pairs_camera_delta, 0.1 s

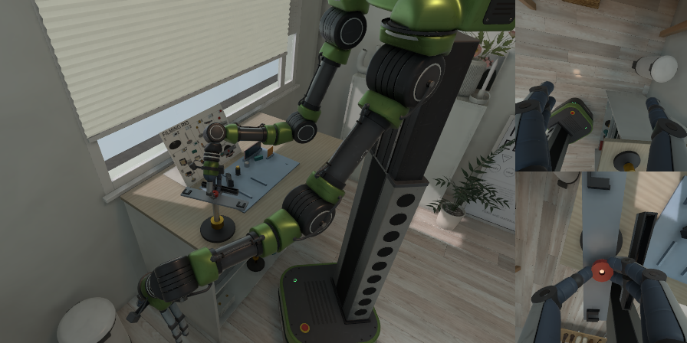R -169 83 1198, -1 80 61, 16 -60 79, 19, tips 0 -19 144, 12 17 145, -12 18 145. L -250 377 795, -10 82 57, -84 -37 39, 126, tips 0 75 145, 12 -74 147, -12 -74 147. Base. Camera 1803, 1 -80 -60

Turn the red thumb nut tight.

R: position x=+0 y=+0 z=+0 rotation rx=-0.1 ry=+0.2 rz=+0.1 grip=-15 thumb thumb_x=+0 thumb_y=+17 thumb_z=-7 index index_x=+0 index_y=-14 index_z=-5 middle middle_x=+0 middle_y=-14 middle_z=-5 | L: position x=+0 y=+0 z=+0 rotation rx=-0.1 ry=+0.0 rz=+0.0 | base forward=+0 left=+0 turn_left=+0.0
